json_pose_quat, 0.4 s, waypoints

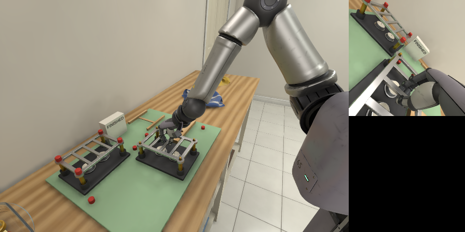R 485 -154 90, 2 0 -100, 92 -38 2, 9, tips 12 28 106, 21 48 107, 5 50 106, -9 36 46. Base. Camera 329 312 497, 22 -83 -51, -97 -25 -2
{"arm": {"position": [0.485, -0.154, 0.090], "rotation": [0.008, 0.832, 0.555, 0.009], "gripper": 0.009, "thumb": [0.012, 0.028, 0.106], "index": [0.021, 0.048, 0.107], "middle": [0.005, 0.050, 0.106], "ring": [-0.009, 0.036, 0.046]}, "base": [0.000, 0.000, 0.000]}

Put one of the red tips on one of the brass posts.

{"arm": {"position": [0.512, -0.156, 0.144], "rotation": [0.007, 0.828, 0.561, 0.005], "gripper": 0.026, "thumb": [0.013, 0.020, 0.105], "index": [0.020, 0.059, 0.106], "middle": [0.005, 0.058, 0.106], "ring": [-0.009, 0.034, 0.052]}}
